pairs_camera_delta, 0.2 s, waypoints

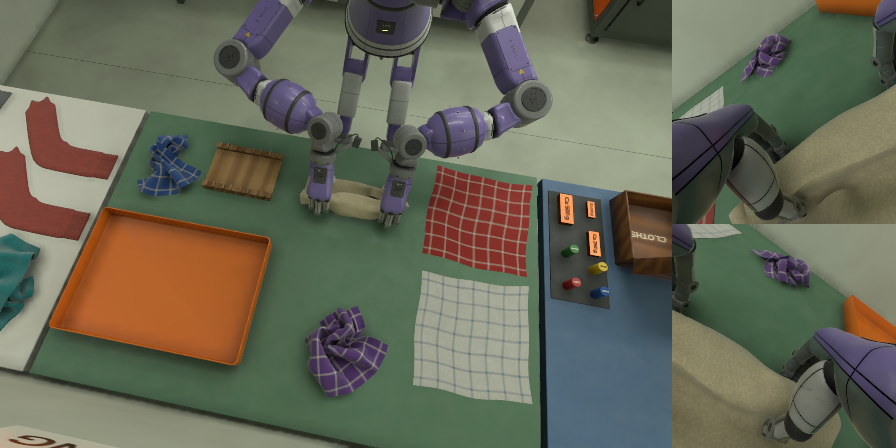R -28 -63 1058, 1 38 92, -19 91 -37, 41, tips 15 13 125, 21 69 126, 4 70 125, -12 60 122. L 134 -32 1049, -5 38 93, 18 -91 38, 45, tips 15 -10 124, 21 -68 126, 4 -72 125, -13 -61 122. Base. Camera 971, 2 -38 -93

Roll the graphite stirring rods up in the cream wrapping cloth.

R: position x=+0 y=+1 z=+3 rotation rx=+0.4 ry=+0.1 rz=-0.1 grip=-14 thumb thumb_x=+0 thumb_y=+1 thumb_z=+0 index index_x=+0 index_y=+2 index_z=+0 middle middle_x=+0 middle_y=-7 middle_z=+0 ring ring_x=+0 ring_y=-8 ring_z=+0 | L: position x=+0 y=+0 z=+3 rotation rx=+0.3 ry=+0.0 rz=+0.0 grip=-16 thumb thumb_x=+0 thumb_y=-1 thumb_z=+0 index index_x=+0 index_y=+10 index_z=-1 middle middle_x=+0 middle_y=+8 middle_z=+0 ring ring_x=+0 ring_y=+10 ring_z=-1 | base forward=+0 left=+0 turn_left=+0.0
